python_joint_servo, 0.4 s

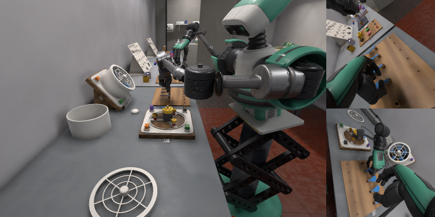R joints 140 116 -85 133 114 -93 -9, 305 -357 1053, 1 1 -100, 83 56 1, 26, tips 15 26 124, 24 67 125, 6 67 125, -10 41 66, -22 39 60. L joints 100 -5 -88 77 101 -57 -21, 399 -257 902, 0 0 -100, 16 99 0, 4, tips 18 -33 106, 18 -61 108, 6 -43 74, -10 -40 66, -21 -39 59. Torso joints 180. Camera 523 656 1237, -9 -90 -43, -99 11 -1
right.servo_j([2.447, 2.030, -1.485, 2.324, 1.991, -1.621, -0.156])
right.gripper.move(0.026)
right.move_thumb(0.015, 0.026, 0.124)
right.move_index(0.024, 0.067, 0.125)
right.move_middle(0.006, 0.067, 0.125)
right.move_ring(-0.010, 0.041, 0.066)
right.move_little(-0.022, 0.039, 0.060)
left.servo_j([1.753, -0.091, -1.529, 1.343, 1.755, -0.994, -0.363])
left.gripper.move(0.004)
left.move_thumb(0.018, -0.033, 0.106)
left.move_index(0.018, -0.061, 0.108)
left.move_middle(0.006, -0.043, 0.074)
left.move_ring(-0.010, -0.040, 0.066)
left.move_little(-0.021, -0.039, 0.059)
torso.move(0.180)

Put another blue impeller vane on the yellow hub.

right.move_thumb(0.015, 0.025, 0.125)
right.move_index(0.024, 0.068, 0.125)
right.move_little(-0.021, 0.039, 0.060)
left.servo_j([1.705, -0.088, -1.560, 1.349, 1.718, -0.957, -0.369])
left.gripper.move(0.003)
left.move_index(0.018, -0.060, 0.108)
